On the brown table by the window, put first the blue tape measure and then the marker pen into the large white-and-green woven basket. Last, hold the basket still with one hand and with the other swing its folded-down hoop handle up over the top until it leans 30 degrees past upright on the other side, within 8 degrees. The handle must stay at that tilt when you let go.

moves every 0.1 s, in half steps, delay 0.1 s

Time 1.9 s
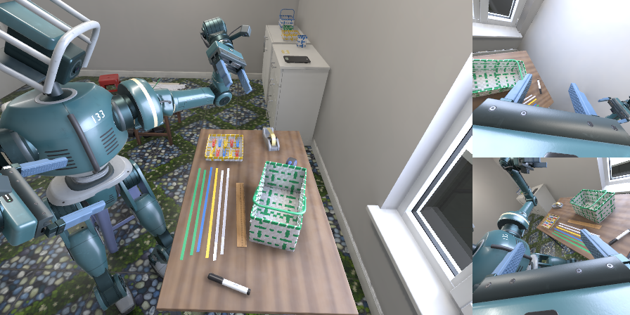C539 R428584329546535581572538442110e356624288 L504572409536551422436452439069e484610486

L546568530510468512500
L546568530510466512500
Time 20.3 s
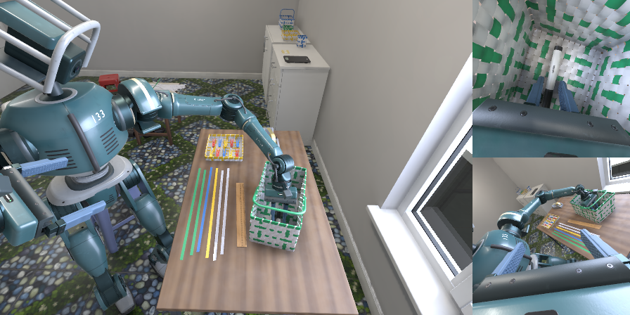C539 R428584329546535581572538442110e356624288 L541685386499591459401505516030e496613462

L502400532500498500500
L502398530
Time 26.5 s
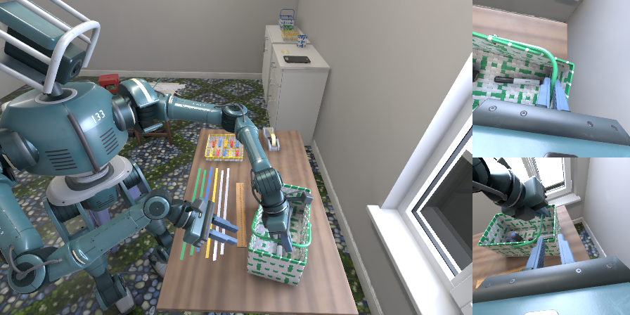C539 R504644339586551490486505401025e389640316 L540660342533589467475475407007e500606431

R550542500492522500500e556418506
R524520494496512500500e528452504
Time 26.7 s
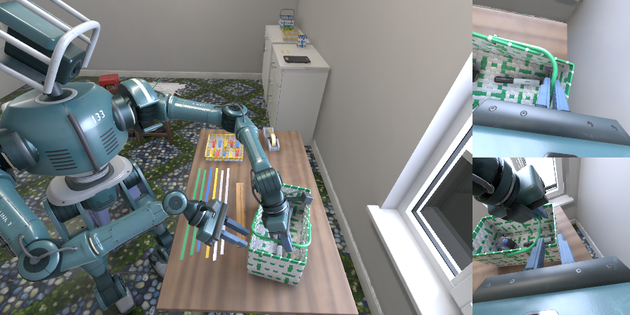C539 R511650341584550480477501403025e396633318 L540660342533589467475475407007e500606431

Re508484500
hold
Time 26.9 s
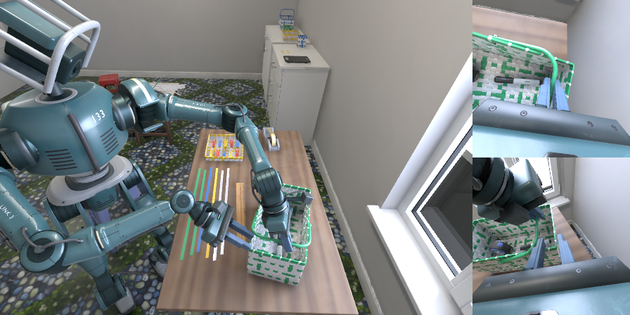C539 R513651340584550477474500404025e400628319 L540660342533589467475474407007e500606431

hold
R522506490500502500500e514480508
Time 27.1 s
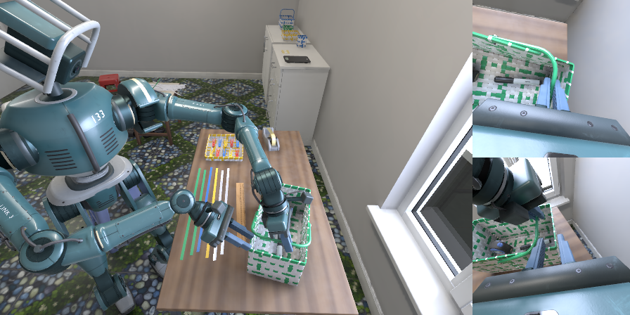C539 R513651340584550477474500404025e400627319 L540660342533589467475474407007e500606431

R542516480500504500500e532464522
R546524482e532468530
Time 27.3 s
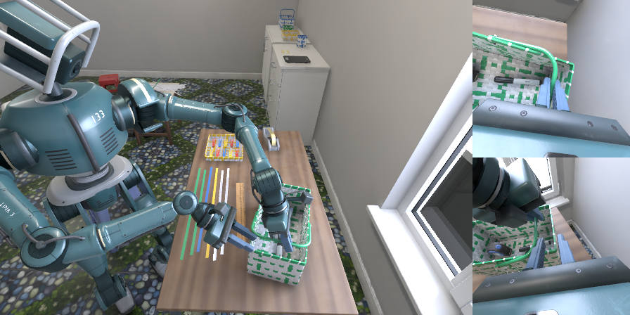C539 R516652339583550476473500404025e401625319 L540660342533589467475474407007e500606431

R540530486e526478532
R536530488e524486536
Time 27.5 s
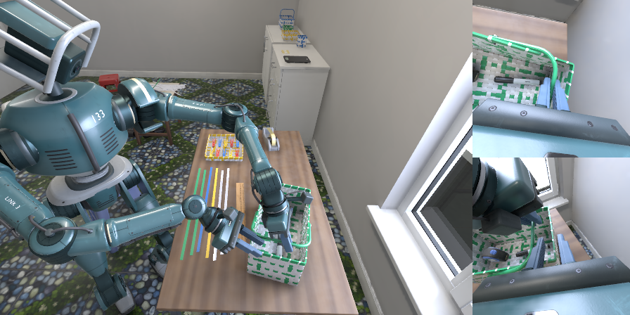C539 R521655337583550476472500404025e404622322 L540660342533589467475474407007e500606431

R532526490500500500474e520496538
R520516494e512500526
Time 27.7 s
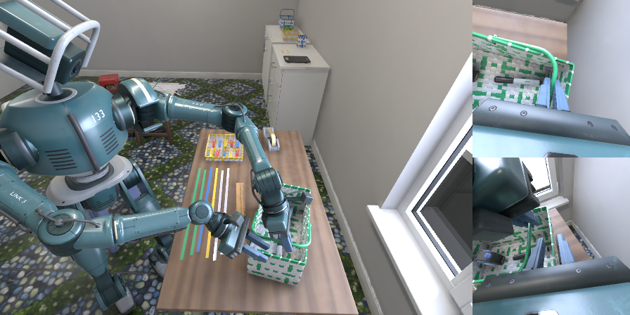C539 R525659336583550476472500404025e407620326 L540660342533589467475474407007e500606431

Re504498508
hold
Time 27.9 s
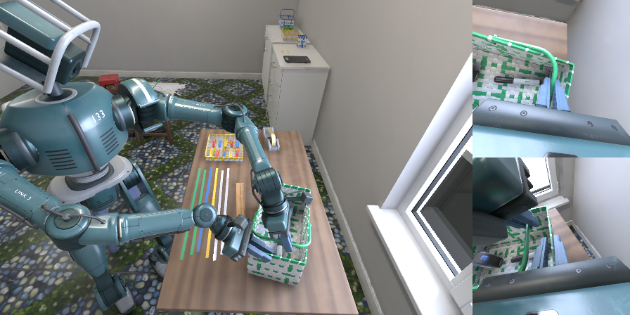C539 R526661336583550476472500404008e409620330 L540660342533589467475474407007e500606431

R500500500
hold
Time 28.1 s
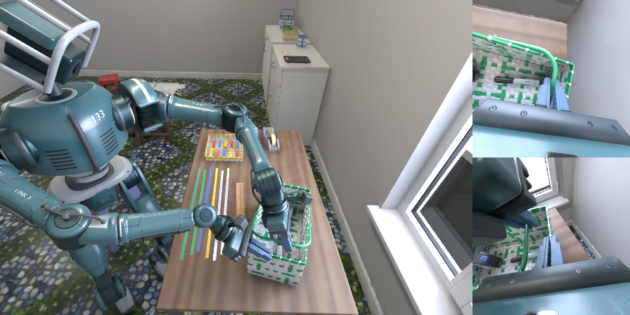C539 R526660335583550476472501404002e409620330 L540660342533589467475474407007e500606431

hold
R500506500498500500500 L500488504498500498500
R500510500 L502476508
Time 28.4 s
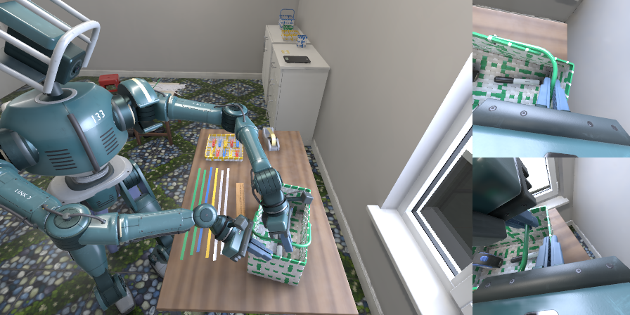C539 R526660336583550476472501404002e409620330 L540660342533589467475474407007e500606431

R498512498 L502462512496500502500
L504452516496500502500
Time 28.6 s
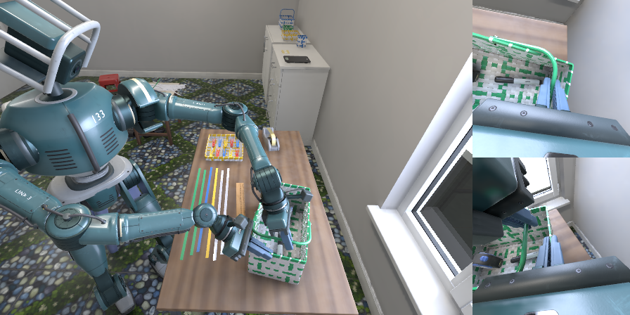C539 R526660336584549476472501404002e409620330 L540658343533588466475474407007e500606432

L508450524496500500500
L510442532496500500500
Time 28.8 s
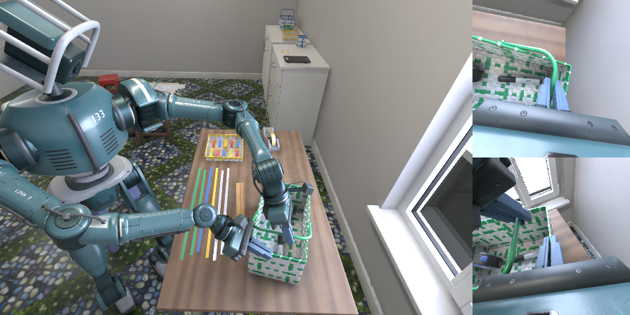C539 R526660336584549476472501404002e409620330 L540654345532588465475472407007e500605435

L512444542496500500500
L514450548494500502500
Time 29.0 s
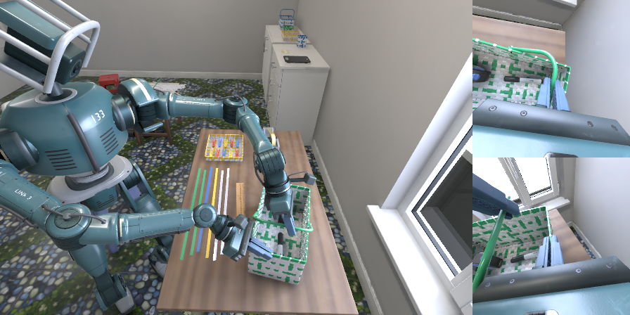C539 R527660336584549476472501404002e409620330 L541648349532587463475470408007e501603439

L516460552494500502500
L518466560496500500500
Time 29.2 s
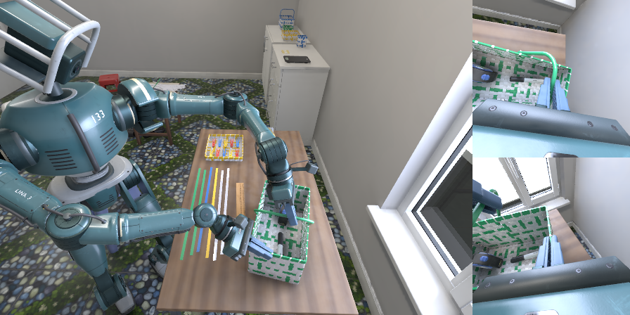C539 R527660336584549476473501404002e409620330 L543644354531587461475468409007e501602444

L518474564496500500500
L520484566496498500500
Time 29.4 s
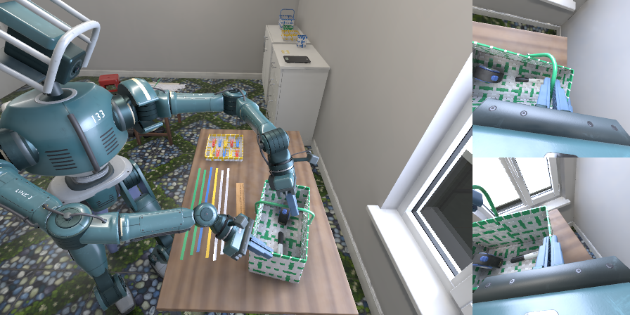C539 R527660337584549477473501404002e409620330 L544641360531586459475466409007e500601450

L520494564496498500500
L520502564498500500500
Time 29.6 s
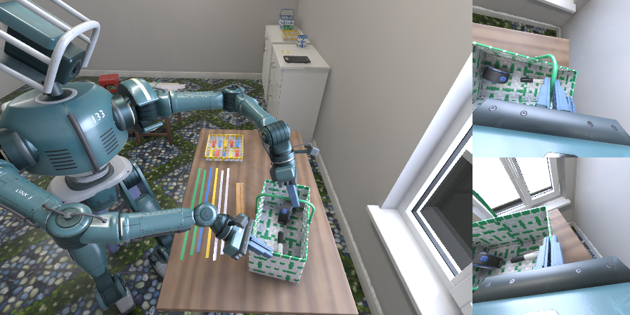C539 R527660337584549477473501404002e409620331 L546640366530585457476463410007e499601456

L520512558498500500500
L518518552
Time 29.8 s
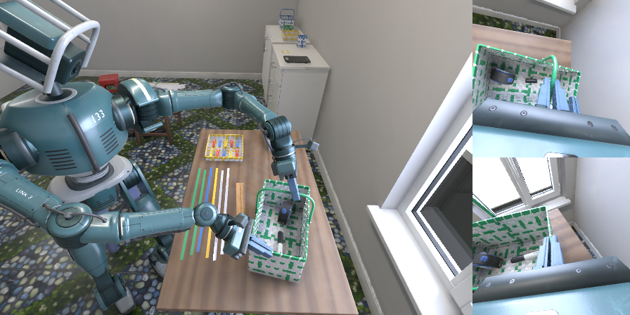C539 R527660337584549477473501404002e409620331 L547640372530584455476461411007e497601461

L516520544500498498500
L514520536
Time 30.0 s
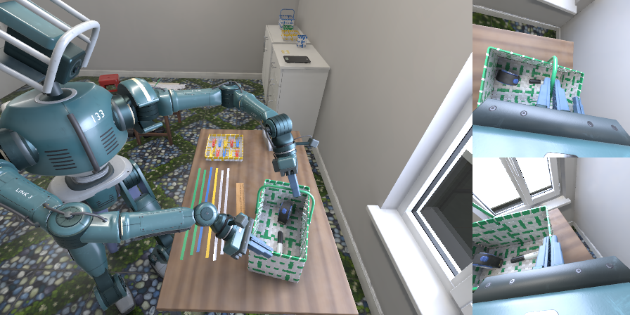C539 R527660337584550477473501404002e409620331 L548641376529584454476460412007e496601465

L510518526
hold
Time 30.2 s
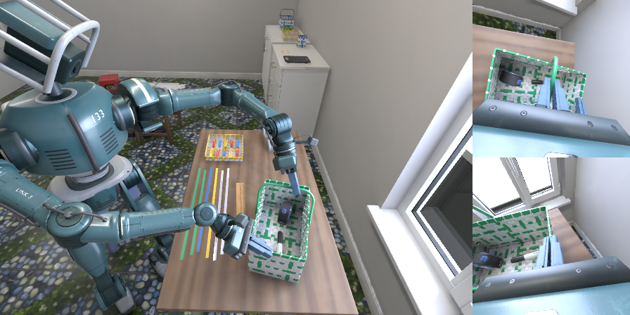C539 R527660337584550477473501404002e409620331 L549642378530583453476459412007e495602468

hold
hold
R498504492498502500526 L502502506502500500500
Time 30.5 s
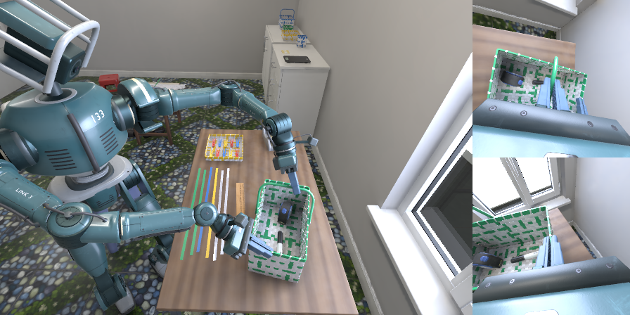C539 R527660337584550477473501404002e409620331 L549642379530583453476459412007e495602468

R496496500500500500500 L500494504500500500500
R474478508 L498492502
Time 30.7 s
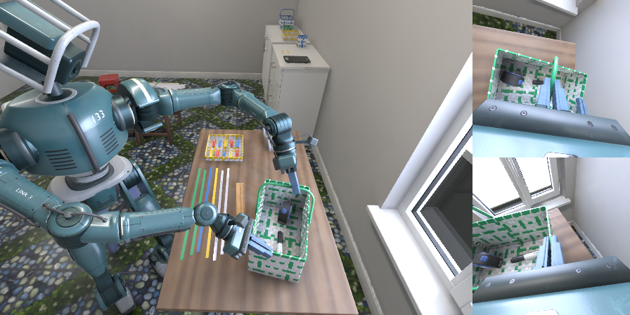C539 R527661337583550477473501404007e409620331 L549642379530583454476459412007e495602469

R448456516500500500500
R426446514502500506500
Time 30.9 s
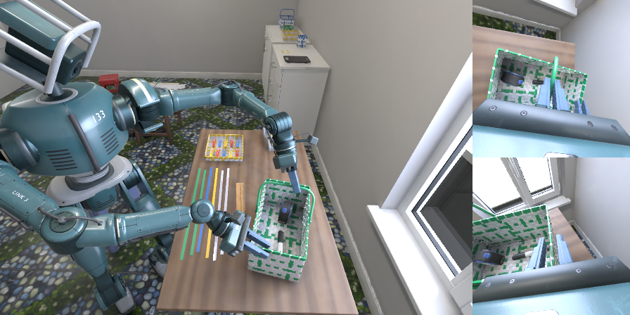C539 R523657339584550477473501404025e408620327 L549641379530583453476459412007e495602469

R414444513504500514500 L500500504
R410450509506502524500 L504500524
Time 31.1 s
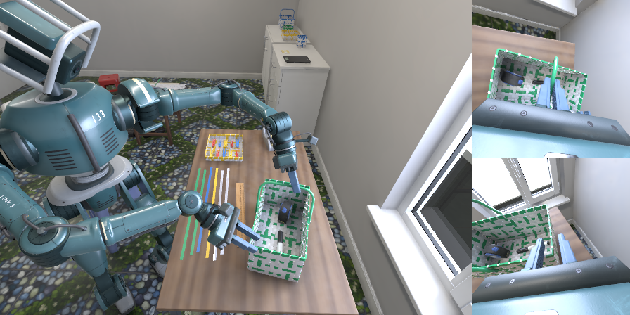C539 R514651340582552478473501404028e404618319 L549641379530583453476459412007e495601469

R410456503506502532500 L508498548
R412460501508500536500 L512496564
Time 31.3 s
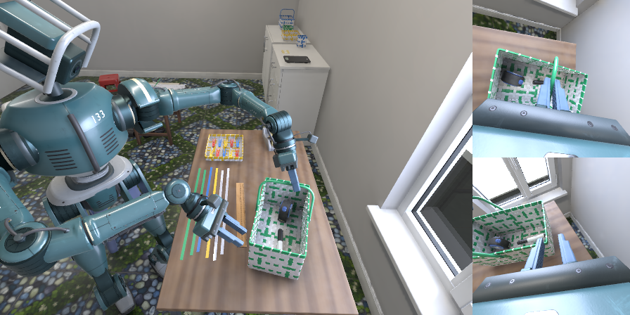C539 R505645341577561479472501404028e400614313 L550641383530583453476459412007e494601470

R416462502510500536500 L512500568
R424466500508500534500 L512502568502502500500
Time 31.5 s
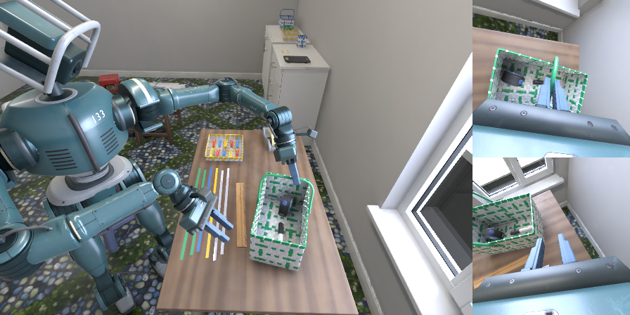C539 R495641341568571481473500404028e398609308 L551641390530583453476459412007e492601475

R438474502506500528500 L510502566
R462484502504500518500 L508500556
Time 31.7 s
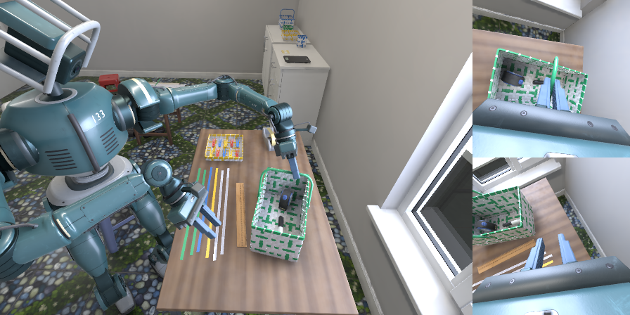C539 R487638341560578483473500404028e396605306 L552641397529583453475459412007e489601479

L504498540500502500500
L502498522
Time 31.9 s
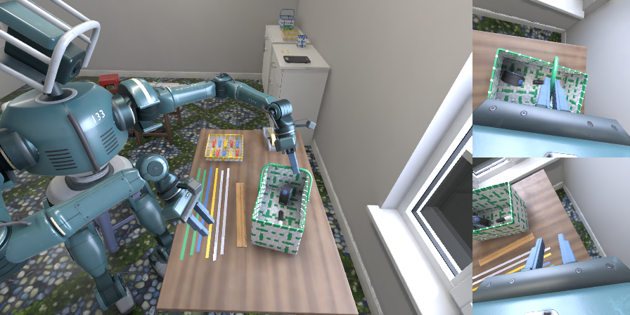C539 R484636342556581484473499404028e395603305 L553641403529583453475459412007e487600483

L502500508
hold
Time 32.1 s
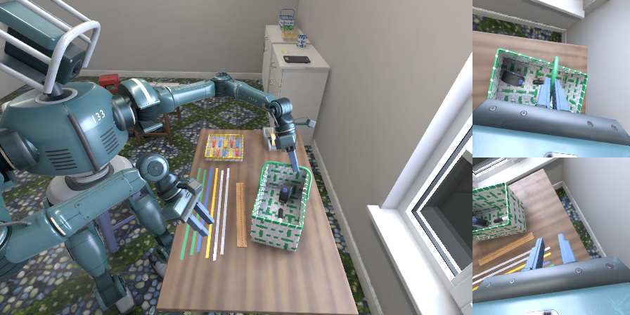C539 R484636342555582484473499404028e395603305 L553641404529583453474459412007e486600485

hold
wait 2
L500500500500500500529
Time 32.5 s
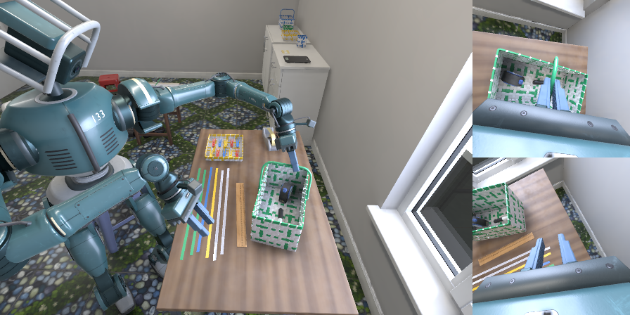C539 R484636342555582484473499404028e395603305 L553642404529584453474460412007e486600484

L498494504500500500538
L492476514
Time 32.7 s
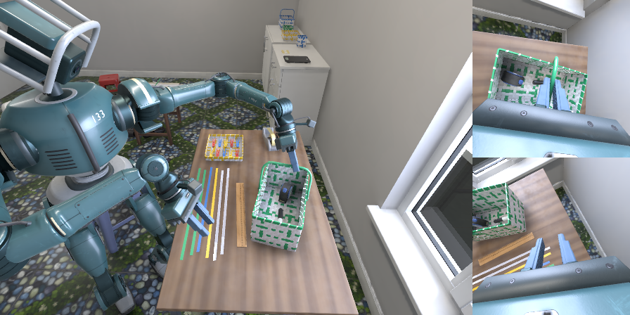C539 R484636342555582484473499404028e395603305 L553641404529584453474460412013e486600484

L482456526
L464448532
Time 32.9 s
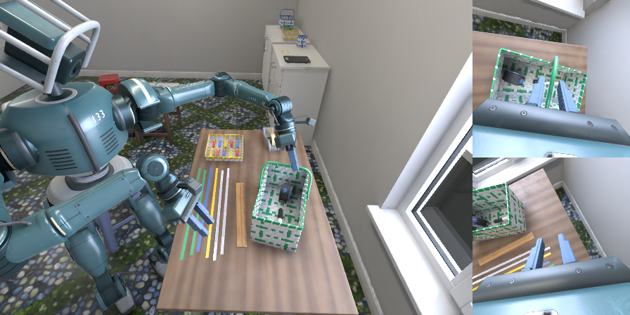C539 R484636342555582484473499404028e395603305 L553639406529583453474460412031e485599486

L446450534500500500530
L430462530
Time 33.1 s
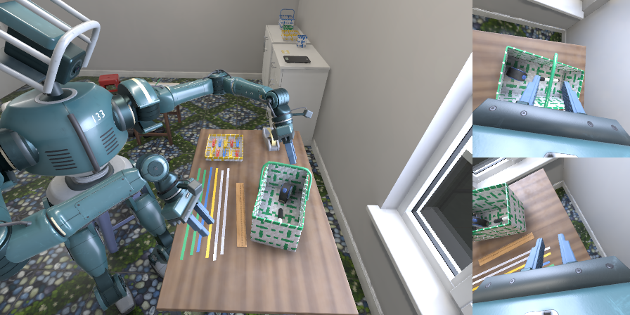C539 R484636342555582484473499404028e395603305 L549633409529583453474460412045e482598489

L422474526e456500548
L418480524
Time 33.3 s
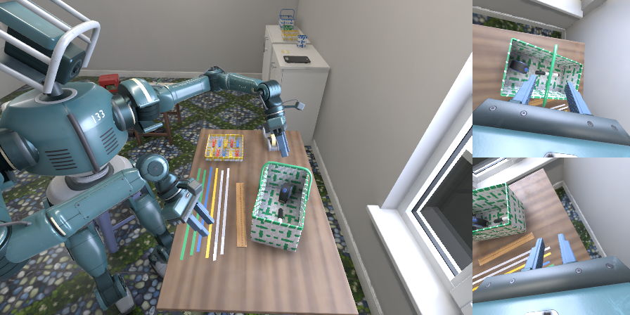C539 R484636342555582484473499404028e395603305 L541629413529583453474460412062e478597494

L418480522
L428484520500500502500
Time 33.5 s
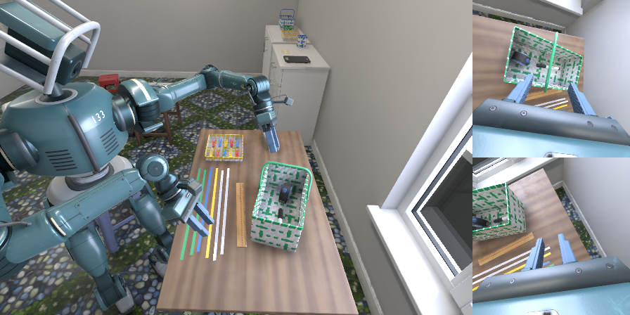C539 R484637342555582484473499404028e395603305 L532627415529583453474460412070e472598499

L442488516
L468494508
